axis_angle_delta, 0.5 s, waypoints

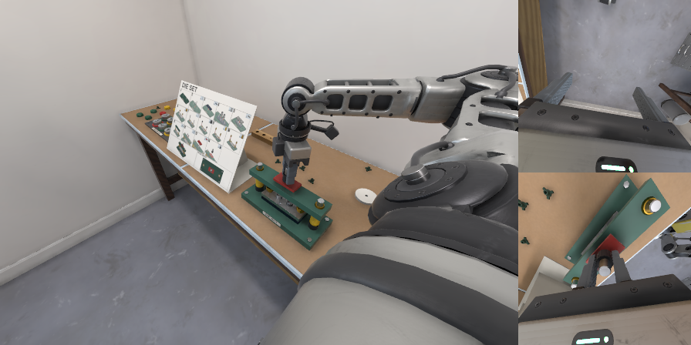R 316 -397 929, 0 0 -100, -81 59 0, 27. L 450 187 1143, 0 0 -100, 0 100 0, 110. Base. Head -46 40. Camera 99 -61 1269, 53 -55 -64, -72 -70 0

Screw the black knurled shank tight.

right position: 0.0 0.0 0.0; rotation: 0.00 0.00 1.00 7.9; gripper: 4.2
left position: 0.0 0.0 0.0
base: 0.0 0.0 0.0
head: 0.1 0.0
